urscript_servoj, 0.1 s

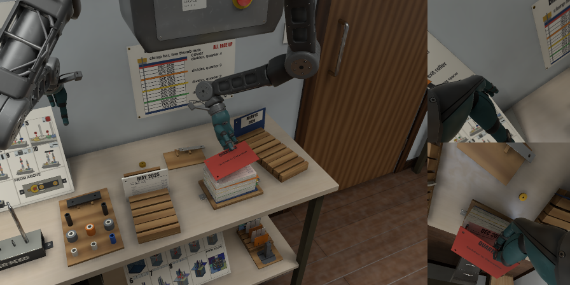R joints 0 22 -51 81 42 -104 52, 93 -139 138, -99 2 -12, 12 -23 -97, 0, tips 15 41 124, 23 53 125, 6 53 125, -10 43 55. L joints -54 35 13 134 18 -45 22, 284 348 295, 0 0 -100, -100 0 0, 96, tips 15 12 123, 21 -106 124, 4 -106 125, -13 -107 122. Torso joints 682. Base. Camera -777 295 915, 73 -31 -61, -39 -92 0
servoj([0.0008, 0.3867, -0.8975, 1.4180, 0.7334, -1.8088, 0.9086]) # right
rq_move(255) # right
set_thumb([0.015, 0.041, 0.124]) # right
set_index([0.023, 0.053, 0.125]) # right
set_middle([0.006, 0.053, 0.125]) # right
set_ring([-0.010, 0.043, 0.055]) # right
servoj([-0.9384, 0.6029, 0.2296, 2.3439, 0.3159, -0.7873, 0.3785]) # left
rq_move(0) # left
set_thumb([0.015, 0.012, 0.123]) # left
set_index([0.021, -0.106, 0.124]) # left
set_middle([0.004, -0.106, 0.125]) # left
set_ring([-0.013, -0.107, 0.122]) # left
set_torso([0.682])
set_base([0.000, 0.000, 0.0000])

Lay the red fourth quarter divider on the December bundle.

servoj([0.0072, 0.3754, -0.9017, 1.3850, 0.7283, -1.7927, 0.8953]) # right
set_thumb([0.016, 0.061, 0.115]) # right
set_index([0.021, 0.042, 0.121]) # right
set_middle([0.005, 0.042, 0.120]) # right
